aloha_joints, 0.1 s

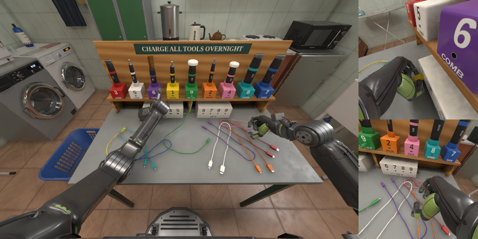R joints -1 57 8 121 57 -64 48, 456 -327 113, 17 43 -89, 96 -27 5, 17, tips 17 25 106, 17 69 107, 6 44 74, -10 40 66, -21 39 59. L joints 45 2 -31 68 -24 -99 116, 635 192 33, 46 2 -89, -2 -100 -3, 5, tips 18 -33 107, 18 -61 109, 6 -45 62, -10 -43 56, -22 -42 51. Torso joints 386. Base. Head 0 46. Camera 101 -2 556, 70 0 -72, 0 -100 0
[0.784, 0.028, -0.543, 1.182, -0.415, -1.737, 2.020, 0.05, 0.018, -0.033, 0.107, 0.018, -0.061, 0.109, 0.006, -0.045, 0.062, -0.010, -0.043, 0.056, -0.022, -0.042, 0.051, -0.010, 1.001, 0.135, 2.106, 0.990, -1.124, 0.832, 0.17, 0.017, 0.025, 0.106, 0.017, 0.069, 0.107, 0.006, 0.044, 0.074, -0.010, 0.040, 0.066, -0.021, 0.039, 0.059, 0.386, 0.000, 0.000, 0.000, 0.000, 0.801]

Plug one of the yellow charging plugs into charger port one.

[0.770, 0.048, -0.544, 1.216, -0.399, -1.716, 1.982, 0.00, 0.022, -0.059, 0.089, 0.025, -0.033, 0.088, 0.006, -0.046, 0.062, -0.010, -0.043, 0.056, -0.022, -0.042, 0.051, -0.007, 1.001, 0.133, 2.106, 0.989, -1.125, 0.833, 0.17, 0.017, 0.025, 0.106, 0.018, 0.069, 0.107, 0.006, 0.044, 0.075, -0.010, 0.041, 0.066, -0.021, 0.039, 0.059, 0.386, 0.000, 0.000, 0.000, -0.002, 0.800]
